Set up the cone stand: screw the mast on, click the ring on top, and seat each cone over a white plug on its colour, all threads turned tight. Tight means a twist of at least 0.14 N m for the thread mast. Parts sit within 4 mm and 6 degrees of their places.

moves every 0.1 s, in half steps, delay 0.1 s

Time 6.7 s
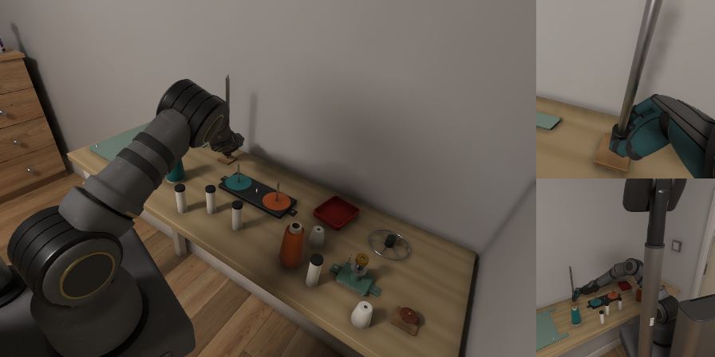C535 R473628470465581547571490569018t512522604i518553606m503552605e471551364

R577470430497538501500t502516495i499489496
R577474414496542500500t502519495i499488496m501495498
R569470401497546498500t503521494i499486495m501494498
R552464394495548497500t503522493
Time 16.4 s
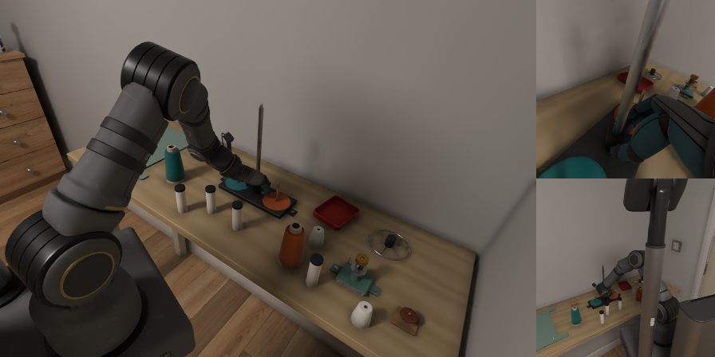C535 R500631424520587545591501459029t508516605i518556605m503557605e464536356

R464500515t505508499
R459498475t502503500
R466498448
R470500439t500499500m500494498
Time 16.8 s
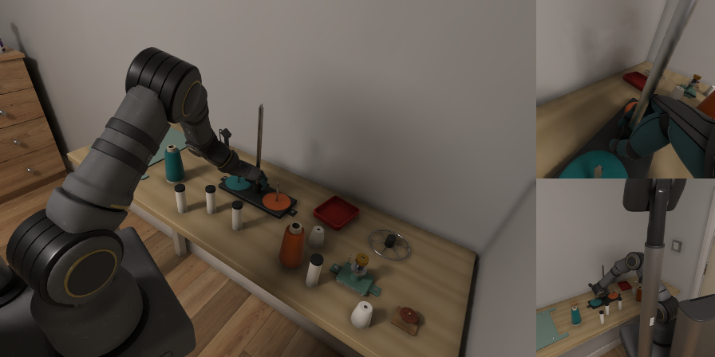C535 R497631426521587546591500458026t513523604i518560606m504563607e463537358

R494500449m500492498
R528500470i499492499m500496499
R555500513i499493499m499500500
R558502550i500498500m500501500
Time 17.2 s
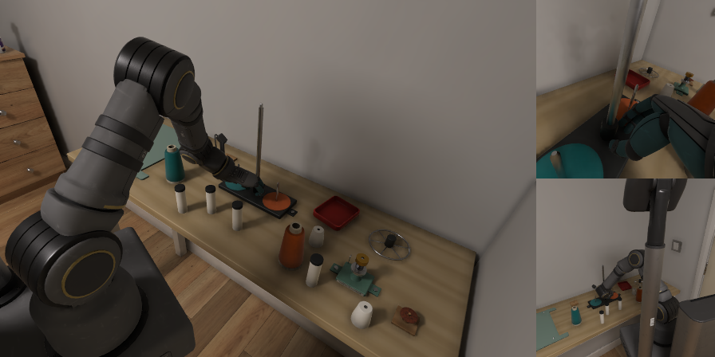C535 R497631420521587546591500458022t513522604i518557605m504555605e462534355

R521500565i500501500
R484500556t505505500
R464500515t504508499
R458498476t501503500
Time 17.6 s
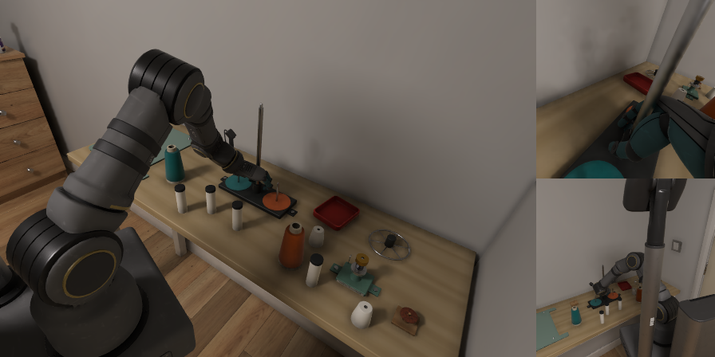C535 R499632429521587545591500458023t513522604i518556605m504557605e464539359

R466498448
R470500439
R495500447m499492498
R528500470i499492499
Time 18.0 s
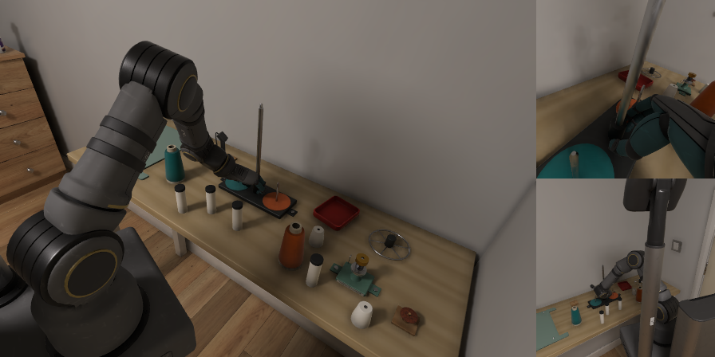C535 R495632422521587546591500458025t513523604i518563606m504558605e462536357

R555500513i500494499m500499500
R558500550i500499500m500501500
R520500567
R486500557
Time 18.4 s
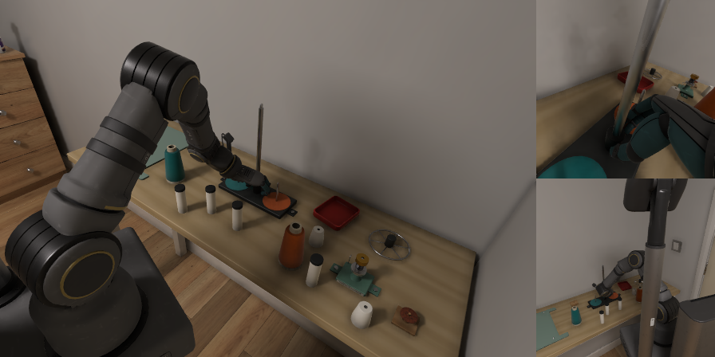C535 R501632424520587545591501459028t508515605i518556605m503556605e464536356

R463500517t505508499
R458498476t501502499
R466498448
R471500437t499499500
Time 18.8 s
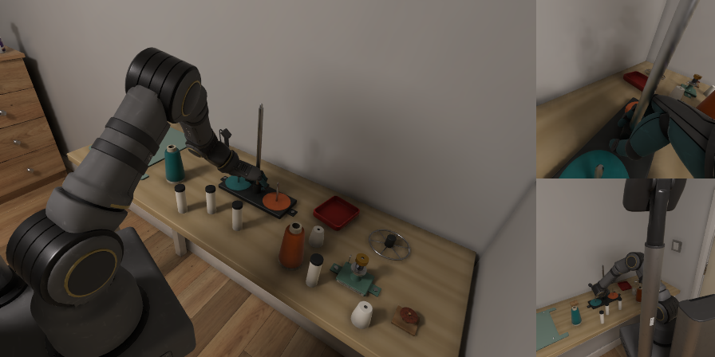C535 R497632427521587545591500458025t513523604i518557605m504563607e463538359

R495500447m500492498
R528500470i499492499
R555500513i499494499m500499500
R558502550i500499499m500501500
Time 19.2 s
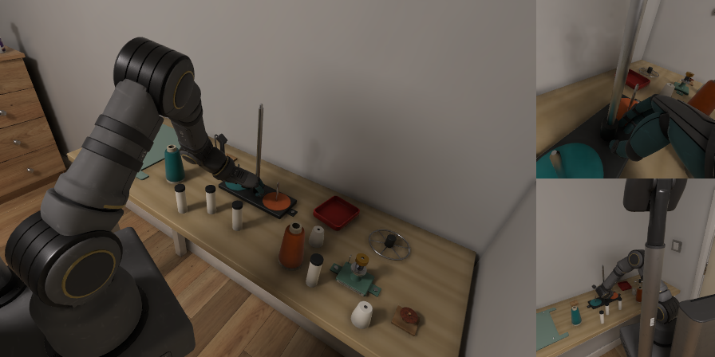C535 R497632420521587546591500458022t513522604i518556605m503556605e462534356

R518500566i500501500
R483502558t505506500
R463502517t505508500
R461498476t502503500
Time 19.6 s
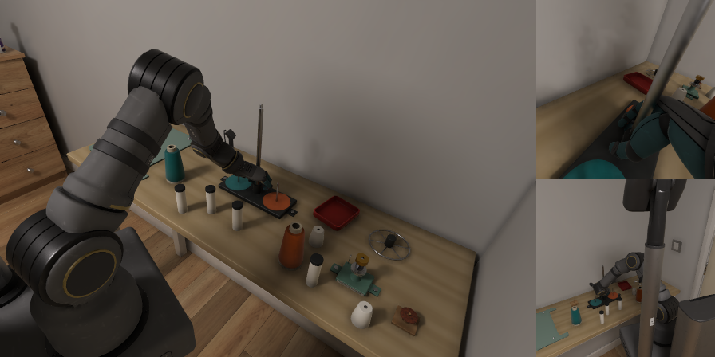C535 R499632429521587545591500458023t513522604i518557605m503558605e464539360

R466498448m500499500
R470500439500498500500t499500500m499494499
R489500450500484500500m499492498
R512498472500468500500i499492499m500496499
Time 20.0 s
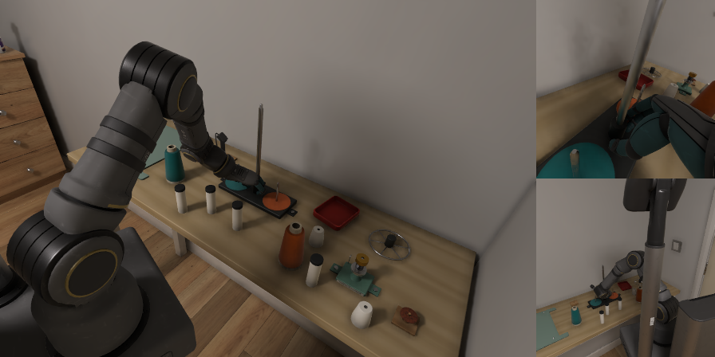C535 R495632423521587546591500459025t513523604i518563606m503558606e462536357

R528498496500456500500i500492499m500499500
R529500514499450502500i500495499m500501500
R518500521499448502500i500499500
R512500522500448500500
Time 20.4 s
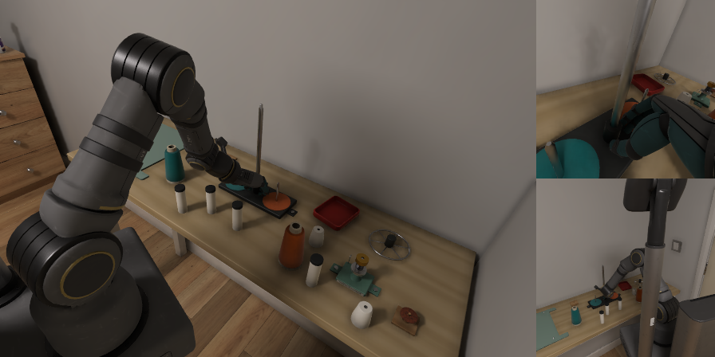C535 R498632422510587549598500480021t512522605i518555605m503556605e463532353

R506500513500462500500
Rt501500500i500499499
R502500501t501500500
hold
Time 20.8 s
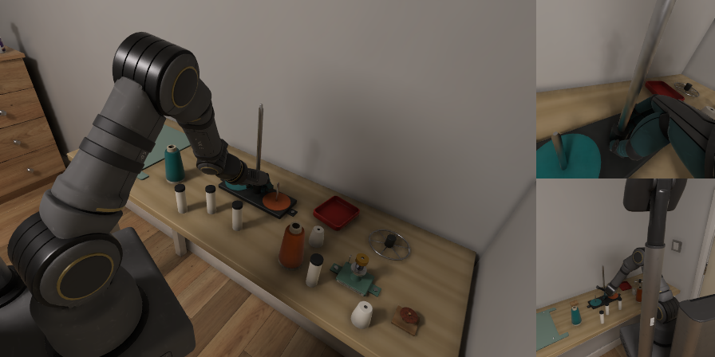C535 R498632424500587550600500500022t512522605i518557605m503557605e464531351

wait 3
Rt500506500i500501501m500496501
hold
Rt500501500i500501500m500495500
Rt501509497i500494498m501497498
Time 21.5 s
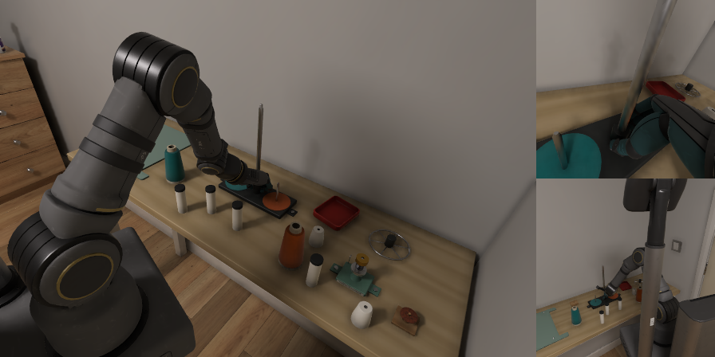C535 R498632424500587550600500500020t512523605i518558606m503555606e465531351

Rt503525490i499484495m501492496
Rt505538480i499476490m501487494
Rt506540477i499474489m500485493
Rt505534483i500479491m500487494
R503498499500506500500t505529487i500482493m501489495
R503496499500520500500t505533484i498480492m501487495
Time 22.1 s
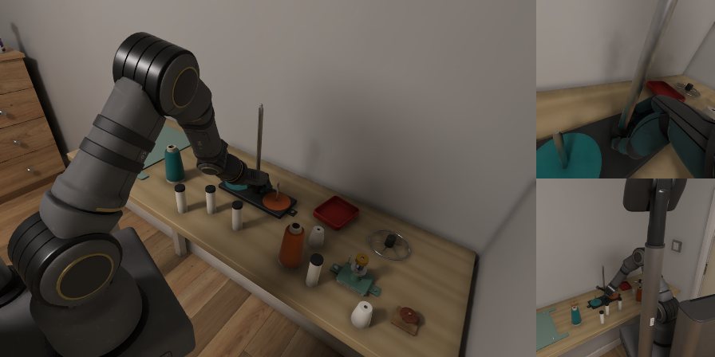C535 R498632424500587550600500500016t512526604i520554605m503554605e465531351

R502496501500532500500t506536481i497477490m501486494e499510513
R501496503501542498500t507539477i498475488m501485493
R500498500501542498500
R500498500503542499500
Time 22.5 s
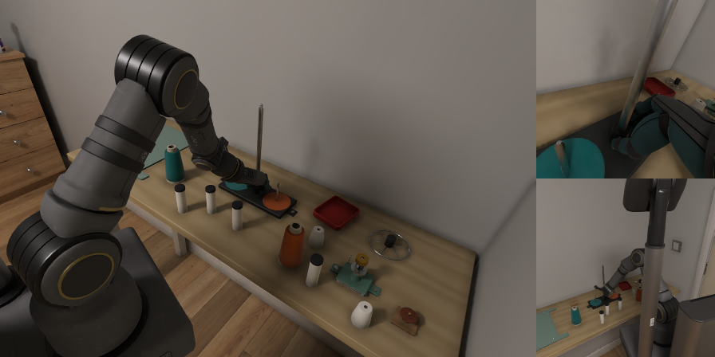C535 R498632424509587549598500481016t511526604i519554605m503554605e464533353

R500496500502540501500
R502496501502538501500
R502496501500538500500
R502496501501538498500
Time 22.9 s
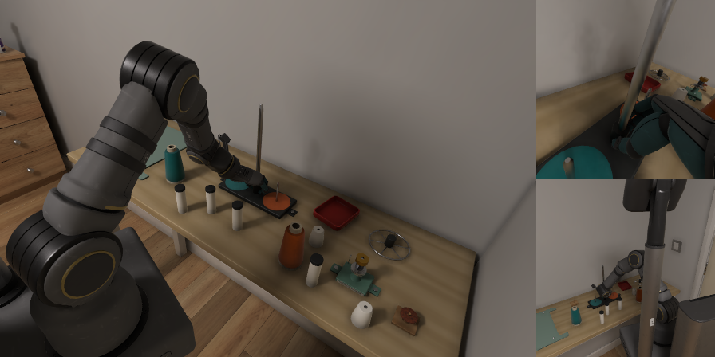C535 R498632424517587546593501464016t511526604i520554605m504554606e464535356

R502496501501538498500
R502496501501538498500
R502496501501538498500
R502496501499536497500
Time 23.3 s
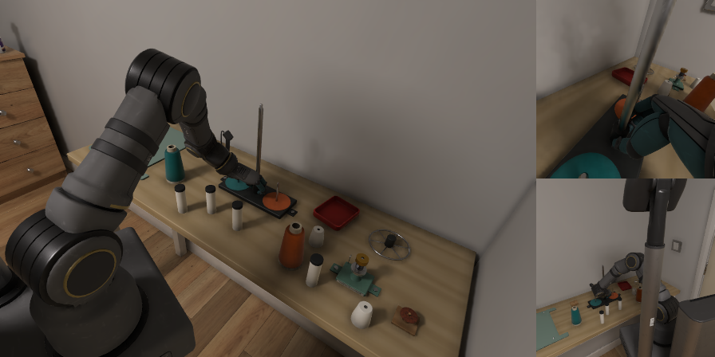C535 R498632424526587542584501446015t510527604i520554605m504554606e463539359

R502496501501536498500t510538478i496474488m500484492
R502496501500536500500
R503496499500532500500
R503496499
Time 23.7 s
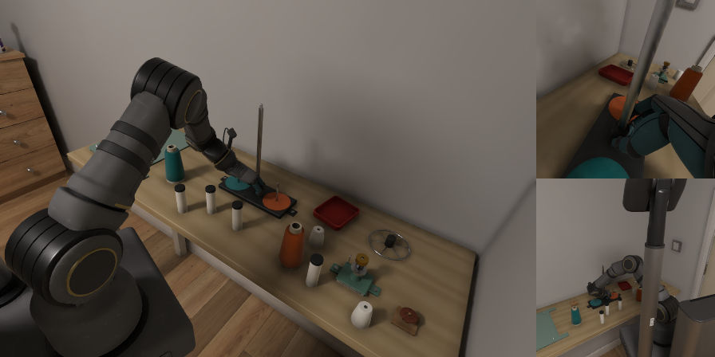C535 R498632425534587536572501431015t512526604i519555605m501553605e463543363

hold
hold
hold
Ri497474486m503486493
hold
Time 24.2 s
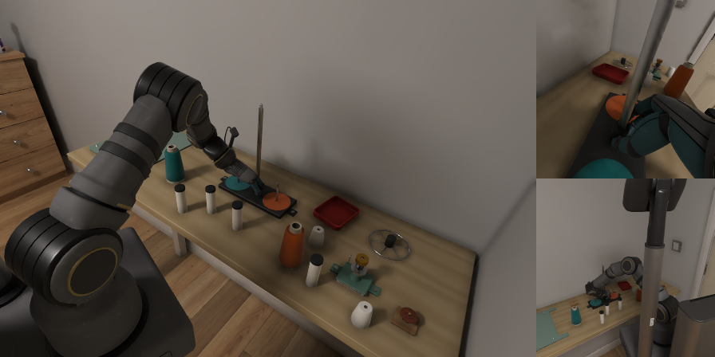C535 R498632424536587534568501426015t513526604i519555605m502553605e463545365

Rt504522492i498486495m501493497
R504496500500496500500t499500500i500500501m499500500
R503498499500492500500t499499500i500501500m499501500
R501500498500488500500t500499500i500501500m499502500
R501500498500482500500t500499500i500502500m499502500
R502500497500474500500t500498500i500502500m499503500
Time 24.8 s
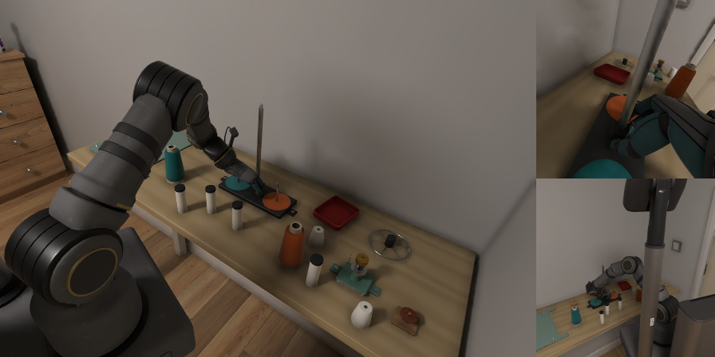C535 R498632425535587535570501428020t512523604i519557606m501554605e463544364

R504498498500462500500t500497499i500503499
R505498496500446500500i500501500
R507498497501434498500t501498500i499499500m501501500
R508498495501422498500m502500500
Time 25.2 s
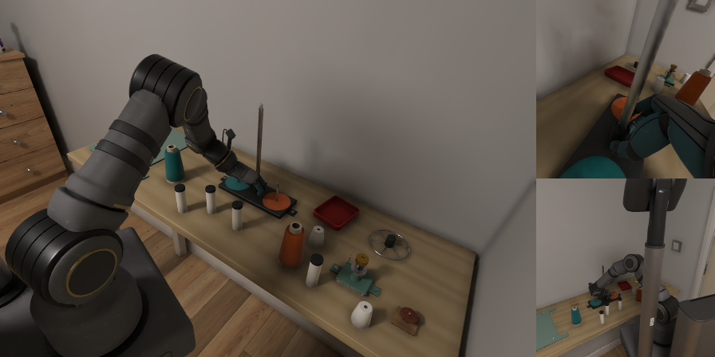C535 R498632425527587542584500446025t511521604i519559606m500557605e463538359

R508498495500422500500t501500501m502500500
R506498494500428500500m502500500
R503498495500444500500
R502500497500460500500
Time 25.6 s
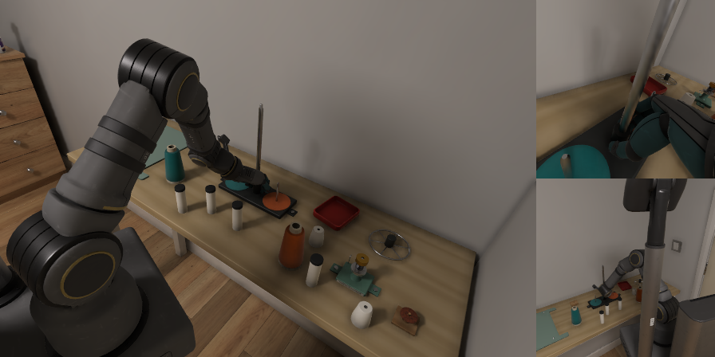C535 R499632425509587549599500483025t512520605i518558606m503558605e464533353

R502500497499474502500
R503500499500482500500
Ri499500500
R503498499500494500500
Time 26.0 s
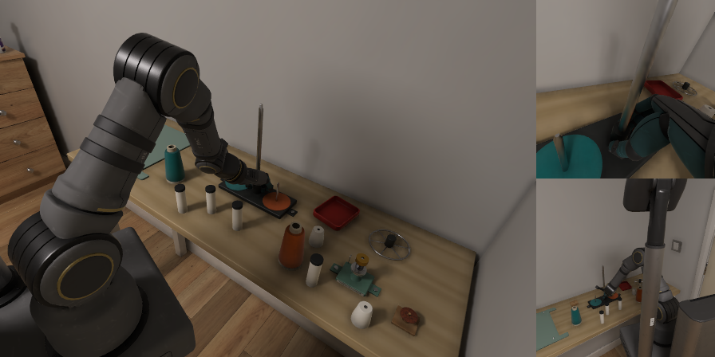C535 R498632424501587550600500498025t512521605i518558606m503558605e465532351

hold
R501498498
hold
hold
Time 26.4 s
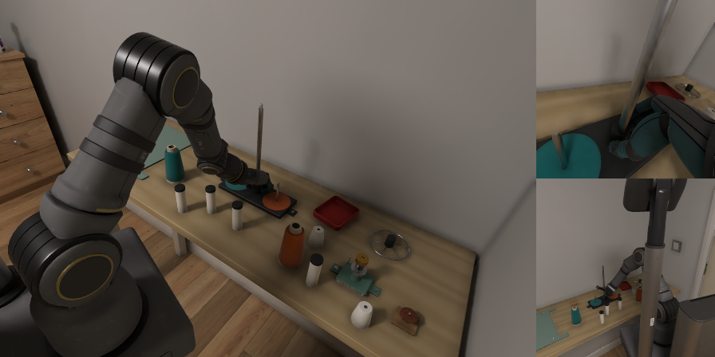C535 R498632424500587550600500500025t512521605i517558606m503558605e465531350

hold
Rt500506500i500494500m500495500
hold
Rt500503500i500496500m500495500
Rm500499500
Rt502522492i500484494m500494497
Rt505539480i499473487m501488494
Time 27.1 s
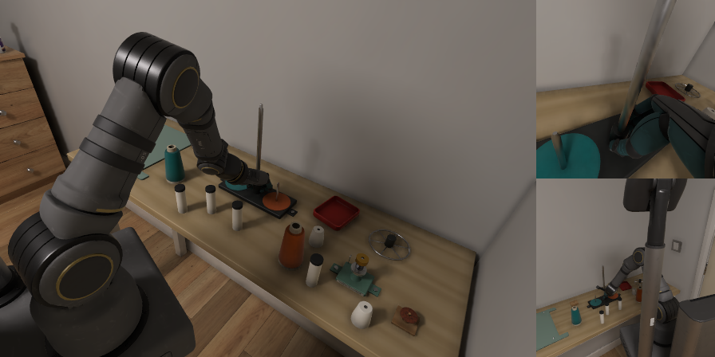C535 R499632424500587550600500500019t512523605i518555606m503554605e465531350

Rt508548467i498465480m501483491
hold
Rt508546468
hold
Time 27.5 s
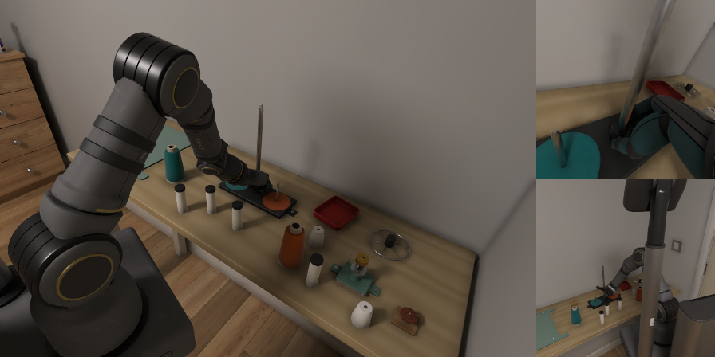C535 R498632424500587549600500500016t511526604i519554606m505554605e465531350

R502498501503508499500t509545469m499481491
R502498501503520499500
R502498501503534499500
R502498501500542500500
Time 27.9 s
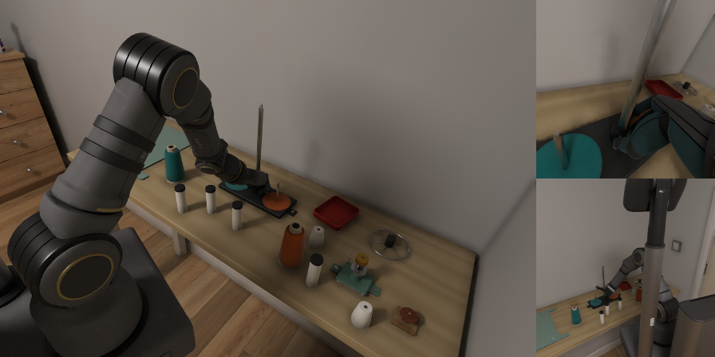C535 R498632424503587550600500493014t510527604i518554606m499552605e464532352

R500498500500544500500
R500498500500542500500
R500498500501540498500
R500498500501538498500t512544469i498465479
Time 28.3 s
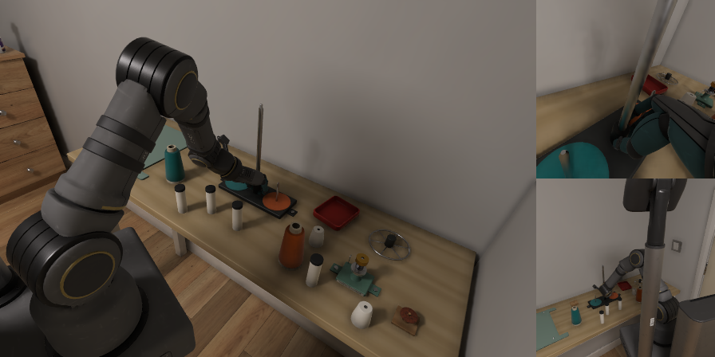C535 R498632424513587548596501473014t509527604i518554606m499552605e463534354

R500498500501538498500
R501498498501538498500
R501498498501534498500
R501498498500528500500
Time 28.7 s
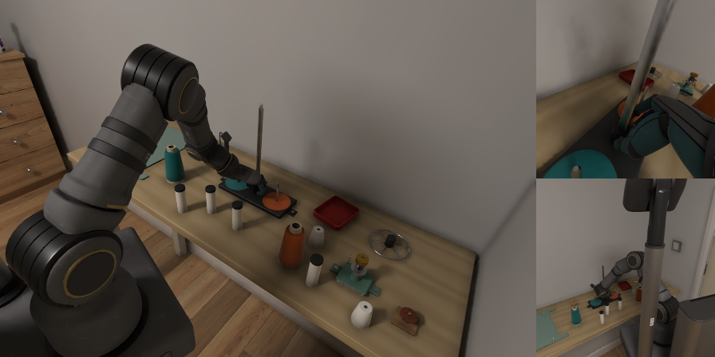C535 R498632425523587544588501453014t508527603i518554606m499553605e463537359

R501498498500520500500m505482490
R502498497500516500500
R503498499501514498500
R503498499499514497500
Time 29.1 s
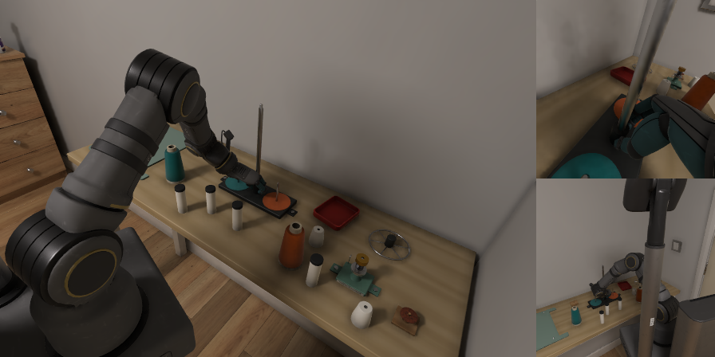C535 R498632424526587542584501445014t508528603i519554606m507555606e463539360

R503496502499518497500t515543469i497465478
R502496501499524497500
R502496501502530497500
R502496501502534497500
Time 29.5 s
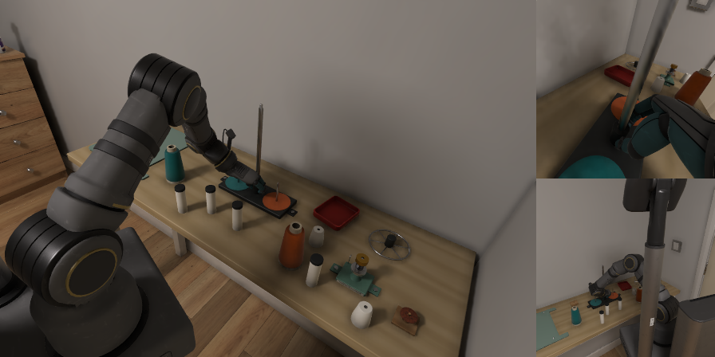C535 R498632425530587539578501437014t506528603i520554606m508555606e463541362

R503496499502532497500
Rt520542470i497464478m496478488
R502496497499512497500
R502498497
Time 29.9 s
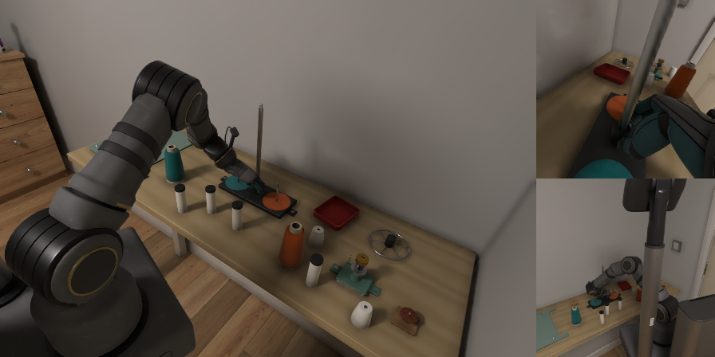C535 R498632425536587534568501426013t505529603i519554606m503554605e463544365

Rt521542469m501480490
hold
hold
R504498500501498498500t511526489i497479492m497488495
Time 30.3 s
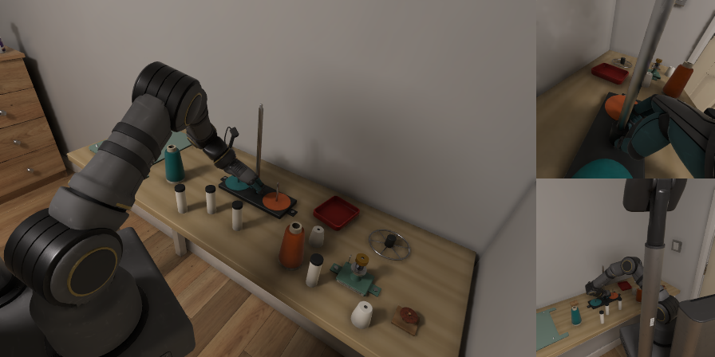C535 R498632424536587534567501426014t508528603i520554606m508554605e462545365

R502498501500494500500t499501500i499500500m496498499
R502498501500490500500t499500500i500501500m497500500
R501500498500486500500t500500499i500501500m499501500
R501500498500478500500t501499499i500501499m499502499
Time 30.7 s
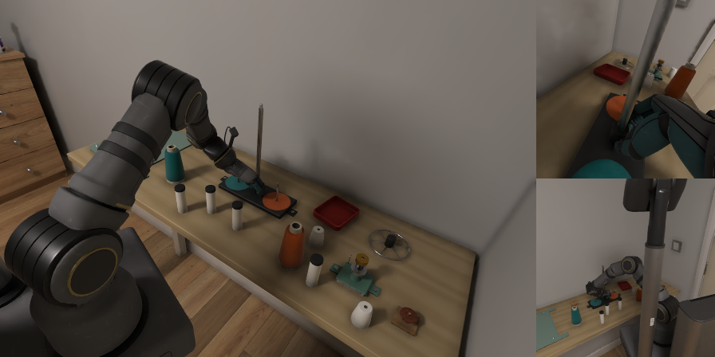C535 R498632425534587535570501429018t506526603i519557607m504556606e463543364

R504500498500470500500t501498499i500502499m499502499
R507498497500454500500t503495501i499503499m499505500
R507498497500440500500t505495501i499502499
R508498495501428498500t505497502i499500500m500501501
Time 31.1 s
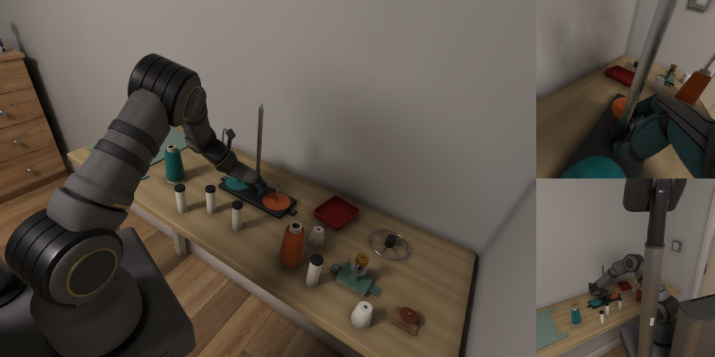C535 R498632425528587541581501442025t508522603i519559606m503560605e463541362

R508498495501422498500i499499500m500498500
R506498494500424500500m500497500
R505498496500434500500t501501500i500499500
R503500495500450500500i500499500
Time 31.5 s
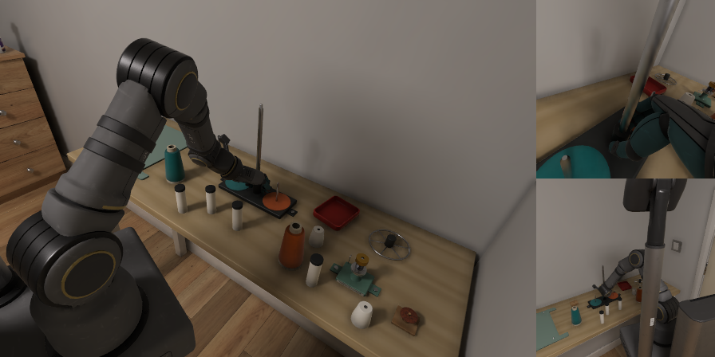C535 R499632425511587549598500479026t512520605i518559605m503558605e463534355

R502500497500468500500
R502500497500480500500
R503498499500486500500
hold
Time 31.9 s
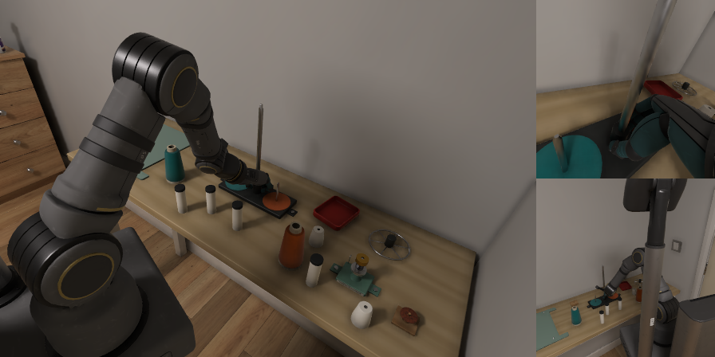C535 R498632424502587550600500497024t512521604i518558605m503558605e464532351

hold
R501500498
hold
hold
hold
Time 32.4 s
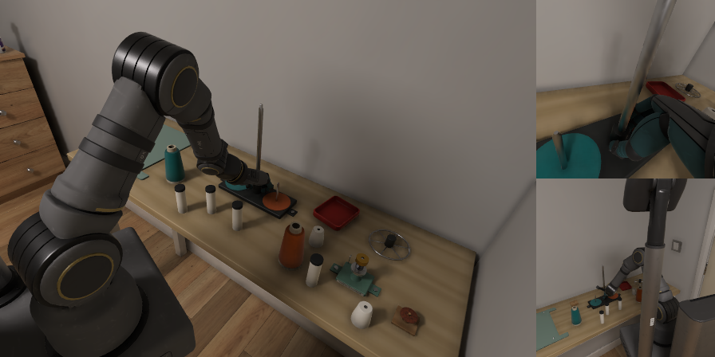C535 R498632424500587550600500500024t512521604i518558605m503558605e464531351

Rt500505500i500495500m500495500
hold
Rt500502500i500499500m500495500
Rt501510498i500493498m500497499
Rt503529487i499480492m501491495
Rt507543474i499470485m501485492
Rt507546469i498467482m501483491
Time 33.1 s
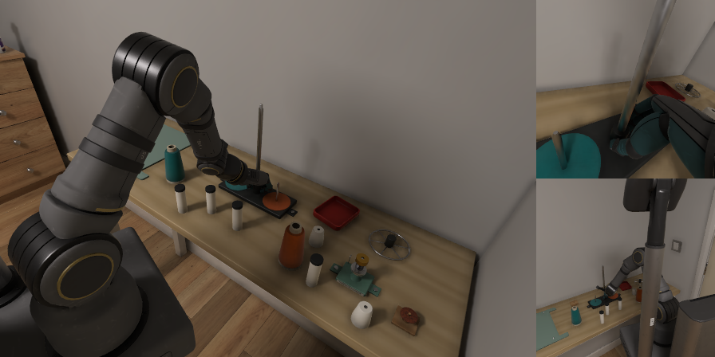C535 R498632424500587550600500500018t513524604i518555605m503554605e464531351

Ri498467481m500482491
R503496499502508501500t507544469
R501496498502520501500
R501496498502534501500
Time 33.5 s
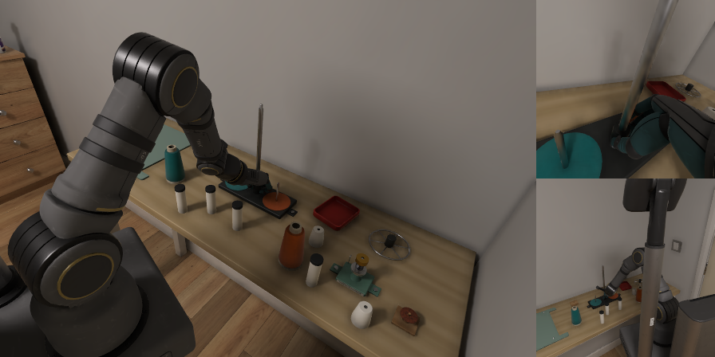C535 R498632425501587550600500499015t512526604i518554605m499553604e464532351

R501496498500542500500
R499496497500544500500
R500498496500542500500
R500498496499540502500m506481490
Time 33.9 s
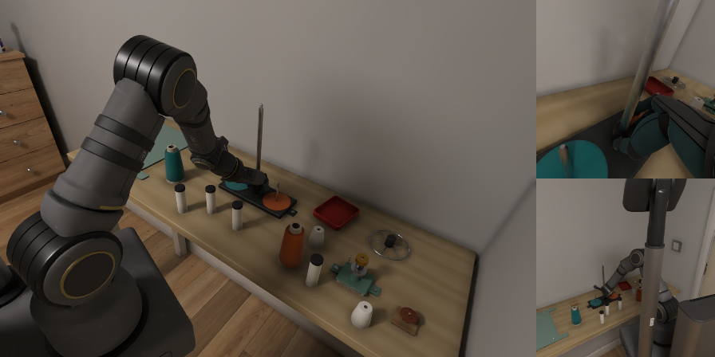C535 R498632425510586549598500481015t509527603i519554605m499554605e463533354

R500500496499538502500
R500500496500538500500
R500500496500538500500
R500500493500534500500t515542471i496467481m506480490
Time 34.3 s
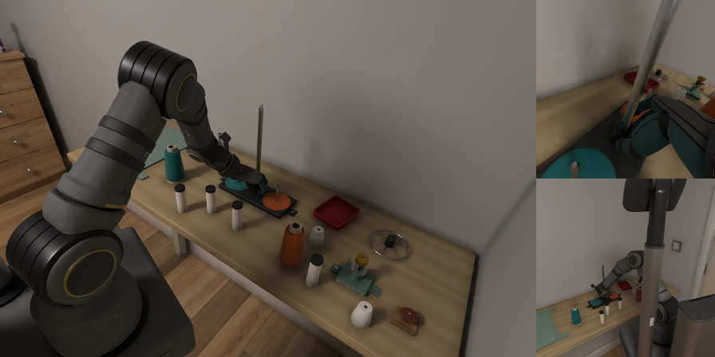C535 R498632425519587546592501461013t506528603i520553605m498554605e463536357

R500500493500528500500
R500500493500520500500
R501500494500516500500t518541471i497467479m505480489
R501500494500514500500
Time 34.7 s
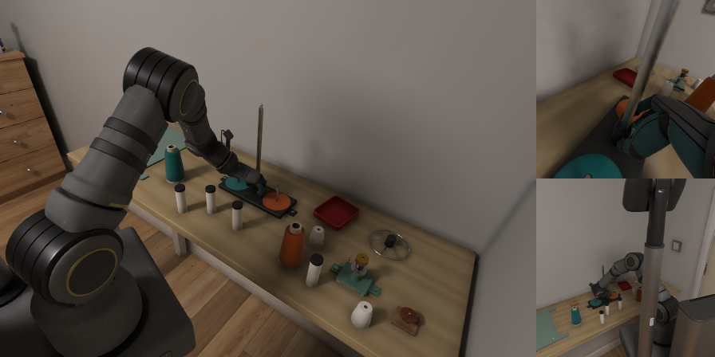C535 R498632425525587543585501448012t504529602i520553606m499554605e462538360

R500500496501514498500
R503498499501512498500m498481490
R503498502501512498500
R503498499501512498500t517541473i499467481
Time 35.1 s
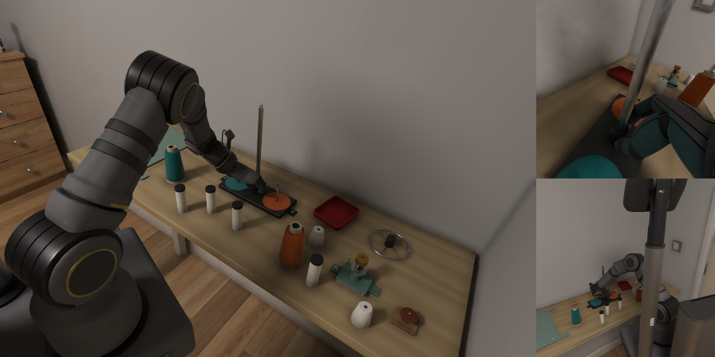C535 R498632424528587540581501441013t506528603i518554606m502553605e462540361

R503498499499514497500t517541472i499467480
R503498499499514497500t518542470i499466479
R503498499499514497500
R503498499501514498500m505483491
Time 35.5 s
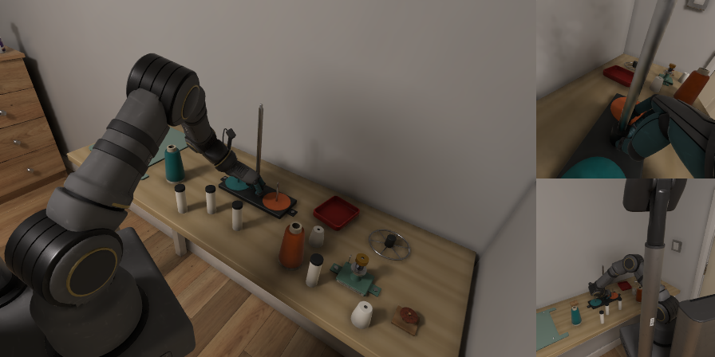C535 R498632425531587539577501437012t506528602i518554606m499552604e462541362

R503498499501514498500
R503498499501514498500t519542470i499465478
R503498499501514498500
R501500498500496500500
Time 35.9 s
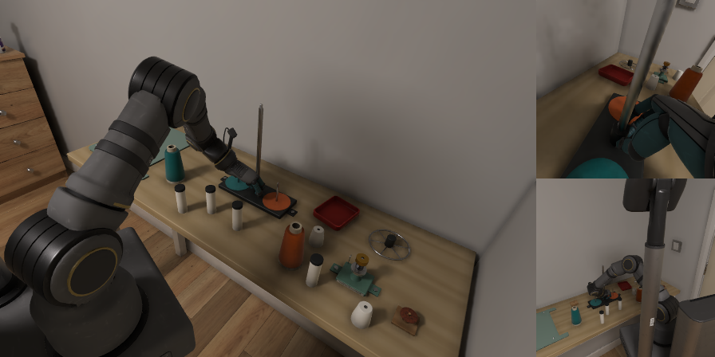C535 R498632424533587536573501431012t506529602i518554606m500552605e462543364

hold
hold
hold
hold
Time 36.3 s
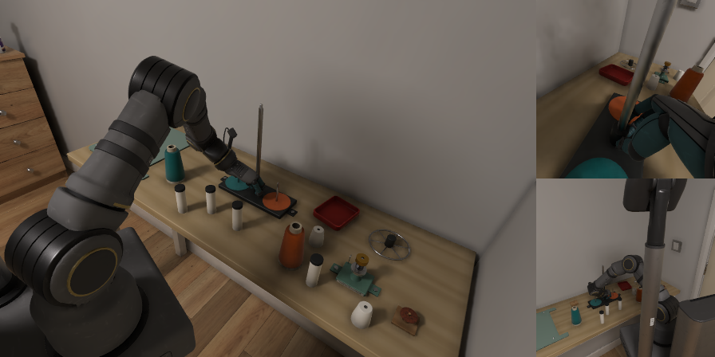C535 R498632424532587537575501434012t506529602i518554606m500552605e462542363

R501498498t513527488i498478491m503490496
R501496498t501503500i500498500m500499500
Rt500499500i501500500m500501500
R501492498t500499500i503501500m499502500
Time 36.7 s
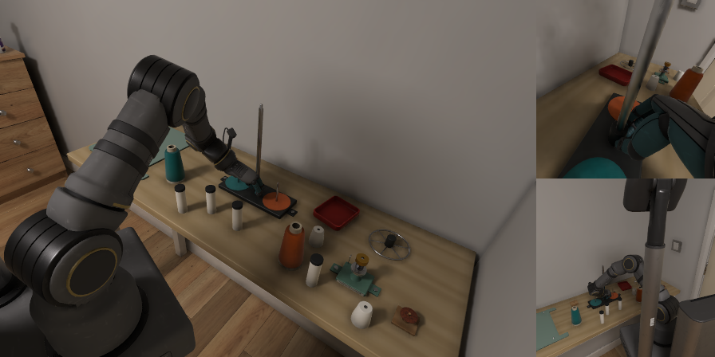C535 R498632424532587537575501433015t506527603i517557606m500552605e462542363

R493474489t500499499i501501499m499504500
R485452474t500498499i501501499m499504500
R486436439496494502500t503492500i501506499m501508500
R494432404491488504500t505487502i500511500m501512501
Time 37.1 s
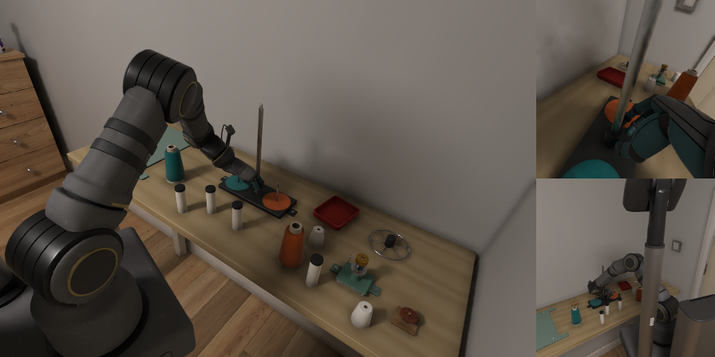C535 R496628422532587537575501433020t506525602i518558605m499556605e461539361

R516444373484482507500t505487502i500510500m502512501
R540458357481478507500t504491501m503507500
R579474370478472510500
R612484396475470510500
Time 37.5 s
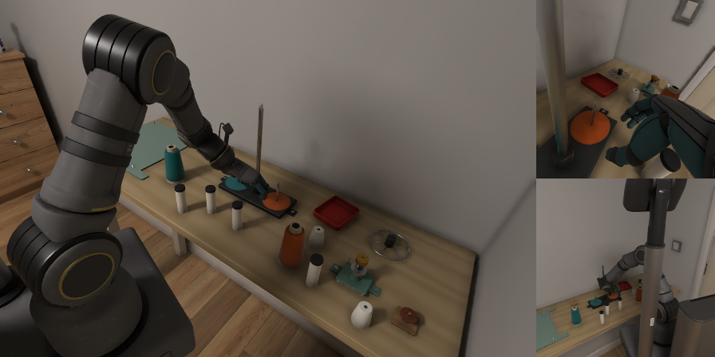C535 R500619401525591533582498443045t512511604i518569605m503568605e458524343

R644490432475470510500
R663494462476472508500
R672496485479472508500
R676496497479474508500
